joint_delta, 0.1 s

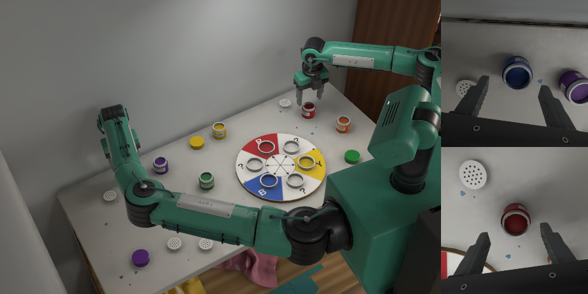R joints 92 22 -98 70 -86 84 -132, 717 -123 81, 1 0 -100, 0 -100 0, 68. L joints 91 55 -97 59 94 -85 5, 693 555 76, 0 -1 -100, 1 -100 1, 68. Torso joints 574. Base. Camera -598 686 1465, 65 -23 -73, -38 -92 -4

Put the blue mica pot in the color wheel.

R500500500500500500500500 L493498501497500506499500 B500500500
